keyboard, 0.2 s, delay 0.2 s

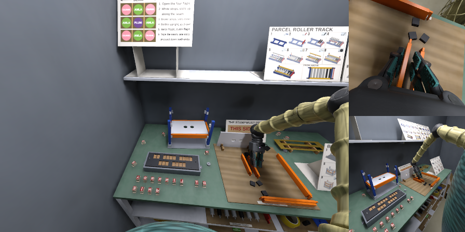R 562 732 462, -4 82 -57, -100 0 7, 25. Base. Camera 806, 0 58 81, 100 0 0

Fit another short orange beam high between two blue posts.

> f8
